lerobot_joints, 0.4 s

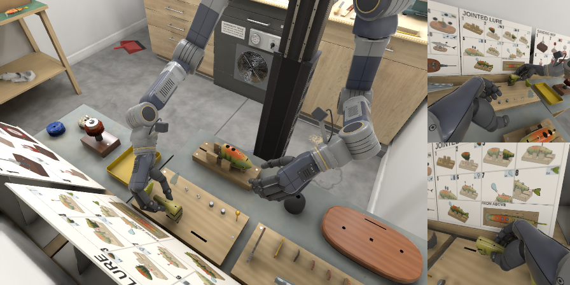R joints 14 40 -34 49 59 -41 6, 664 -48 949, 1 67 -74, 100 0 0, 17, tips 16 29 124, 22 62 125, 5 61 125, -12 58 122, -28 58 110. L joints 59 13 -49 98 56 -70 6, 492 137 1023, 0 -74 -67, -100 1 0, 46, tips 15 -16 125, 21 -78 126, 4 -77 126, -12 -77 122, -28 -80 109. Torso joints 725. Base. Camera 878 237 1569, -56 -35 -75, -55 84 2
{"right_j1.pos": 13.6, "right_j2.pos": 40.0, "right_j3.pos": -33.5, "right_j4.pos": 48.9, "right_j5.pos": 59.3, "right_j6.pos": -41.0, "right_j7.pos": 6.4, "right_grip.pos": 18, "right_thumb_x.pos": 16.1, "right_thumb_y.pos": 29.1, "right_thumb_z.pos": 123.9, "right_index_x.pos": 21.8, "right_index_y.pos": 61.8, "right_index_z.pos": 125.4, "right_middle_x.pos": 4.7, "right_middle_y.pos": 61.1, "right_middle_z.pos": 124.9, "right_ring_x.pos": -12.1, "right_ring_y.pos": 57.8, "right_ring_z.pos": 122.0, "right_little_x.pos": -27.8, "right_little_y.pos": 58.4, "right_little_z.pos": 109.5, "left_j1.pos": 59.3, "left_j2.pos": 13.1, "left_j3.pos": -49.2, "left_j4.pos": 97.6, "left_j5.pos": 56.3, "left_j6.pos": -69.8, "left_j7.pos": 6.4, "left_grip.pos": 48, "left_thumb_x.pos": 15.4, "left_thumb_y.pos": -16.1, "left_thumb_z.pos": 124.6, "left_index_x.pos": 21.2, "left_index_y.pos": -78.0, "left_index_z.pos": 126.1, "left_middle_x.pos": 3.9, "left_middle_y.pos": -77.1, "left_middle_z.pos": 125.6, "left_ring_x.pos": -12.4, "left_ring_y.pos": -77.4, "left_ring_z.pos": 121.9, "left_little_x.pos": -27.8, "left_little_y.pos": -79.9, "left_little_z.pos": 109.4, "t1.pos": 725.0, "forward.pos": 0.0, "left.pos": 0.0, "turn_left.pos": 0.0}

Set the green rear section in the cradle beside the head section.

{"right_j1.pos": 22.2, "right_j2.pos": 33.4, "right_j3.pos": -37.6, "right_j4.pos": 70.0, "right_j5.pos": 49.7, "right_j6.pos": -50.8, "right_j7.pos": 17.8, "right_grip.pos": 3, "right_thumb_x.pos": 18.3, "right_thumb_y.pos": 55.1, "right_thumb_z.pos": 114.1, "right_index_x.pos": 20.6, "right_index_y.pos": 46.4, "right_index_z.pos": 120.0, "right_middle_x.pos": 4.8, "right_middle_y.pos": 54.0, "right_middle_z.pos": 121.9, "right_ring_x.pos": -12.1, "right_ring_y.pos": 53.4, "right_ring_z.pos": 120.2, "right_little_x.pos": -27.7, "right_little_y.pos": 58.8, "right_little_z.pos": 109.5, "left_j1.pos": 59.4, "left_j2.pos": 13.1, "left_j3.pos": -49.2, "left_j4.pos": 97.7, "left_j5.pos": 56.2, "left_j6.pos": -69.8, "left_j7.pos": 6.4, "left_grip.pos": 48, "left_thumb_x.pos": 15.5, "left_thumb_y.pos": -15.7, "left_thumb_z.pos": 124.6, "left_index_x.pos": 21.1, "left_index_y.pos": -78.4, "left_index_z.pos": 126.0, "left_middle_x.pos": 3.9, "left_middle_y.pos": -76.5, "left_middle_z.pos": 125.5, "left_ring_x.pos": -12.4, "left_ring_y.pos": -77.3, "left_ring_z.pos": 121.9, "left_little_x.pos": -27.7, "left_little_y.pos": -79.3, "left_little_z.pos": 109.4, "t1.pos": 724.9, "forward.pos": -0.2, "left.pos": -0.2, "turn_left.pos": 0.0}
